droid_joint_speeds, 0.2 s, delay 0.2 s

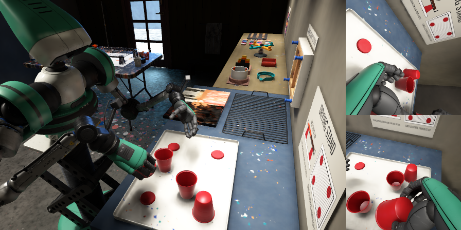R joints 42 63 -21 129 72 -80 67, 447 -168 1000, -13 51 -85, 97 -11 -21, 48, tips 14 14 125, 21 77 126, 4 77 126, -12 70 122, -28 72 109. L joints 22 18 -4 114 67 -70 81, 517 59 1001, -1 -100 -1, -82 0 57, 88, tips 15 5 124, 21 -98 126, 4 -98 125, -12 -99 122, -27 -95 107. Torso joints 229. Base. Camera 723 -619 1480, -29 80 -52, 95 31 -5

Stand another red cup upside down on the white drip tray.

[0.03, -0.10, -0.47, 0.13, -0.73, -0.11, -0.22, 0.65, 0.000, 0.000, 0.000, 0.000, 0.000, 0.000, 0.000, 0.000, 0.000, 0.000, 0.000, 0.000, 0.000, 0.000, 0.000, 0.00, 0.00, 0.00, 0.00, 0.00, 0.00, 0.00, 0.08, 0.000, 0.000, 0.000, 0.000, 0.000, 0.000, 0.000, 0.000, 0.000, 0.000, 0.000, 0.000, 0.000, 0.000, 0.000, 0.000, 0.000, 0.000, 0.00]
